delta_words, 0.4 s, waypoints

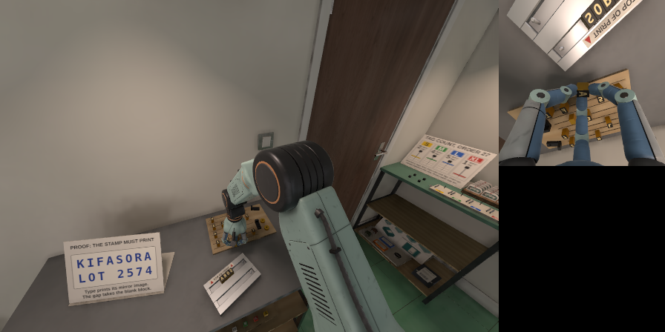R -61 654 444, -3 100 -1, -87 -2 50, 13, tips 0 -16 146, 17 10 146, -7 4 146. Base. Camera 726, 0 52 85, 100 0 0

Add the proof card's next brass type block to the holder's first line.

R right 5 down 6 near 75 tipnear 1 cw 42 tipright 1 close 13t500508497i488492494m510494493 B500500500
